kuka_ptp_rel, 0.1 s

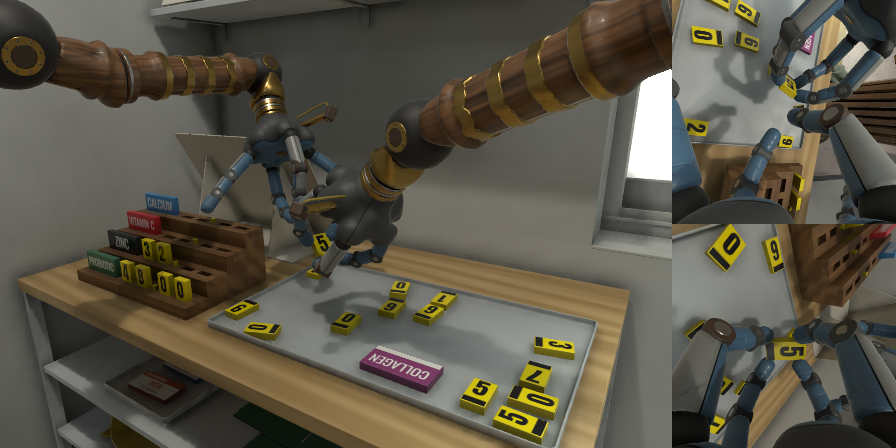R joints 65 63 -123 104 53 -22 46, 647 -132 125, 43 59 -69, 86 -3 51, 42, tips 0 -31 178, 31 -1 178, -1 31 178, -32 0 178. L joints -3 46 -27 48 54 -105 76, 692 -59 173, -45 -41 -80, -52 -61 60, 20, tips 0 20 179, 146 0 157, 0 -20 179, -146 0 158. Torso joints 541. Base. Camera -34 -386 377, 91 32 -28, 32 -95 -2

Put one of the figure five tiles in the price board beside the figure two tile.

R: PTP_REL {A1 -0.11, A2 -0.27, A3 -0.20, A4 -0.82, A5 0.42, A6 2.44, A7 -1.24}
R: GRIP(27.0)
L: PTP_REL {A1 -1.49, A2 1.08, A3 0.16, A4 -2.52, A5 0.14, A6 0.78, A7 0.49}
L: GRIP(20.0)
